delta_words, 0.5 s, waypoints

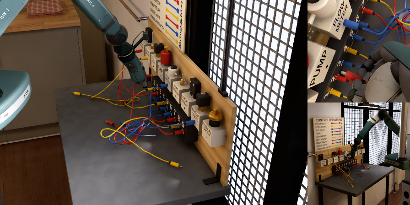R -36 651 1329, 27 60 76, 20 73 -65, 0, tips 18 37 105, 18 58 107, 6 45 62. Base. Camera 808, 0 50 87, 100 0 0

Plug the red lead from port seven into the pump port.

R right 17 down 5 away 5 cw 1t502508496i502492496m500500499 B500500500
